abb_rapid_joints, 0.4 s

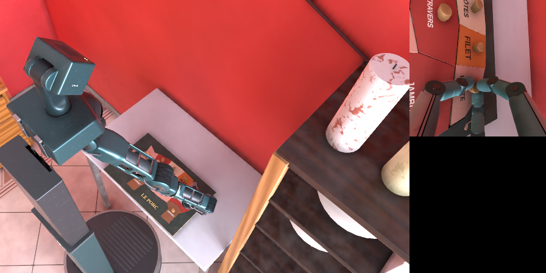R joints 55 35 18 18 -90 -51, 394 -206 39, 57 42 -71, 80 -48 35, 9, tips 0 -15 152, 7 4 149, -13 8 151. Torso joints 836. Base. Camera -202 -645 1736, 42 30 -86, 68 -73 8
MoveAbsJ [54.6,35.3,17.9,17.6,-89.5,-51.1], vmax, fine, tool0;
g_MoveTo 8.6;
Set_thumb [0.0,-14.8,151.9];
Set_index [6.6,3.8,148.7];
Set_middle [-13.4,7.7,151.3];
Set_torso [836.0];
Set_base [0.0,0.0,0.0];

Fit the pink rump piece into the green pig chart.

MoveAbsJ [54.5,34.2,20.6,17.5,-91.1,-50.4], vmax, fine, tool0;
g_MoveTo 10.3;
Set_thumb [0.0,-15.7,151.9];
Set_index [7.8,4.9,149.1];
Set_middle [-14.5,7.8,151.3];
Set_base [-0.2,0.0,0.0];
